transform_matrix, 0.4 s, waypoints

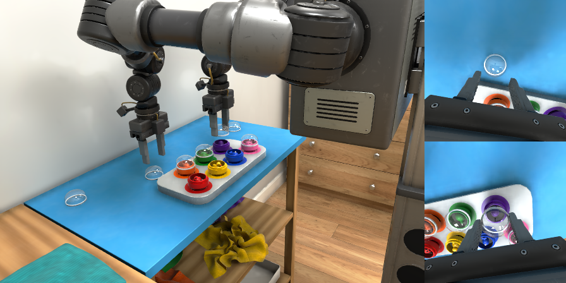R 466 -74 96, 0 0 -100, 0 -100 0, 53. L 566 132 69, -1 0 -100, 0 -100 0, 55. Base. Camera -100 757 475, 54 -75 -39, -82 -56 -6
right matrix: 1.000 -0.003 -0.001 0.466 -0.003 -1.000 0.003 -0.074 -0.001 -0.003 -1.000 0.096; gripper: 0.053
left matrix: 1.000 0.001 -0.008 0.566 0.001 -1.000 -0.001 0.132 -0.008 0.001 -1.000 0.069; gripper: 0.055
base: 0.000 0.000 0.000

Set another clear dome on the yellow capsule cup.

right matrix: 1.000 -0.003 -0.001 0.465 -0.003 -1.000 0.004 -0.074 -0.001 -0.004 -1.000 0.097; gripper: 0.050
left matrix: 1.000 0.001 -0.001 0.573 0.001 -1.000 -0.001 0.134 -0.001 0.001 -1.000 0.066; gripper: 0.070
